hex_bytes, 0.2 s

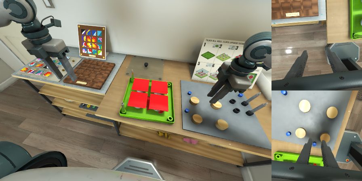R 375 416 303, 0 100 0, -17 0 -99, 30. L -319 328 359, 0 100 0, 99 0 -17, 60. Base. Camera 585, 0 76 64, 100 0 0

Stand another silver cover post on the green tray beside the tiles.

AD67847FC800800800C4C8018047FE80080080087D800800800
